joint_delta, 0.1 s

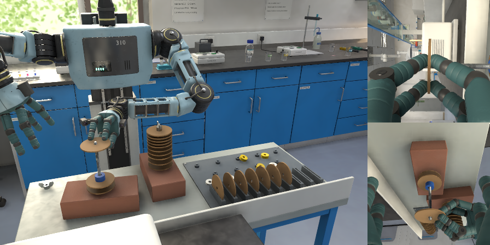R joints 118 56 -116 91 -57 73 38, 522 -232 224, 7 37 -93, -99 17 0, 112, tips 19 -66 131, 19 66 131, -19 66 131, -19 -66 131. L joints 49 18 -86 109 -38 -68 86, 516 -87 185, 94 -34 0, 0 0 -100, 0, tips 18 7 130, 19 -6 131, -19 -6 131, -19 7 131. Torso joints 679. Base. Camera 1255 -88 534, -87 28 -39, 31 95 0

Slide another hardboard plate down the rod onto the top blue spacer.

Rt500500500i500500500m500500500r500500500 L489499493484481509517500t500485493i500523486m500522487r500478488 B500500500
